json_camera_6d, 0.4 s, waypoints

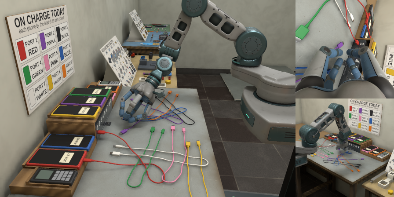R -83 71 976, -58 79 -21, -81 -57 12, 22, tips 0 -21 157, 21 0 158, 0 20 157, -20 0 157. Base. Camera 530, 0 -91 -42
{"arm": {"position": [-0.083, 0.071, 0.976], "rotation": [0.022, -0.245, -0.969, -0.814, -0.567, 0.125], "gripper": 0.022, "thumb": [0.000, -0.021, 0.157], "index": [0.021, 0.000, 0.158], "middle": [0.000, 0.020, 0.157], "ring": [-0.020, 0.000, 0.157]}, "base": [0.000, 0.000, 0.000]}

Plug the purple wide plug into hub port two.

{"arm": {"position": [-0.090, 0.094, 0.954], "rotation": [0.044, -0.237, -0.971, -0.830, -0.550, 0.097], "gripper": 0.022, "thumb": [0.000, -0.020, 0.157], "index": [0.021, 0.000, 0.158], "middle": [0.000, 0.020, 0.158], "ring": [-0.021, 0.000, 0.157]}, "base": [0.000, 0.000, 0.000]}
